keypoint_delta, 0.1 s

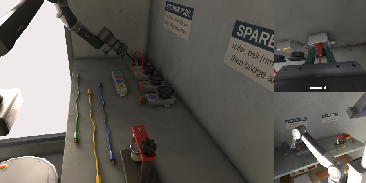R -7 430 1121, 72 69 2, -3 0 100, 31. Base. Camera 483, 3 50 87, 100 -6 0

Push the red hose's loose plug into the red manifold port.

R501501499 B500500500
